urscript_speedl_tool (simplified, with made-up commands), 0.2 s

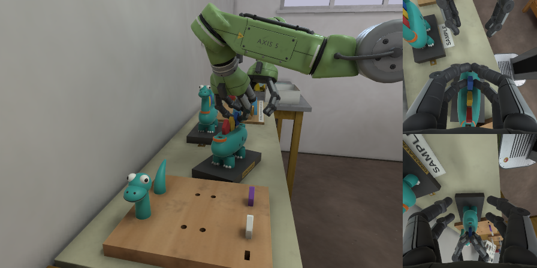R 170 186 786, -20 92 -33, 85 0 -53, 64, tips 18 -40 146, 18 40 147, -18 40 147, -18 -40 146. L 102 172 683, 30 82 49, 86 -2 -51, 0, tips 18 8 145, 18 -6 144, -18 -10 146, -18 12 146. Base. Camera 299, 0 33 95, 100 -1 0

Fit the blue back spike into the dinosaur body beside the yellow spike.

right: speedl(in_tool([0.000, 0.000, 0.000, 0.00, 0.00, 0.00]), a=5)
right: rq_move(127)
right: set_thumb([0.000, 0.000, 0.000])
right: set_index([0.000, 0.000, 0.000])
right: set_middle([0.000, 0.000, 0.000])
right: set_ring([0.000, 0.000, 0.000])
left: speedl(in_tool([0.020, -0.004, -0.019, 0.03, -0.37, 0.01]), a=5)
left: rq_move(233)
left: set_thumb([0.000, 0.039, 0.012])
left: set_index([0.000, -0.051, 0.018])
left: set_middle([0.000, -0.059, 0.020])
left: set_ring([0.000, 0.048, 0.019])
set_base([0.000, 0.000, 0.00])
